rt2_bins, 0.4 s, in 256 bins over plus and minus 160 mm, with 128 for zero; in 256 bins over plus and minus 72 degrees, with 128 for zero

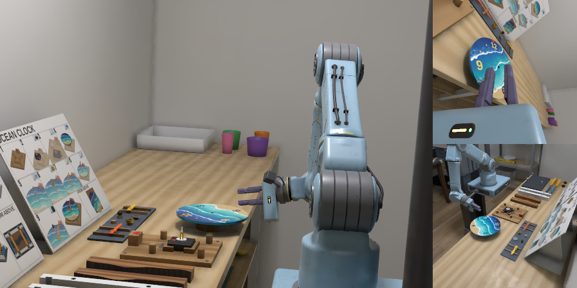R 293 -453 111, 98 -5 -18, 15 -36 92, 18. Base. Camera 118 1311 534, 14 -98 -17, -99 -15 5

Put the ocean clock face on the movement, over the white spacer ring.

0 102 94 133 99 115 136 193 128 128 128
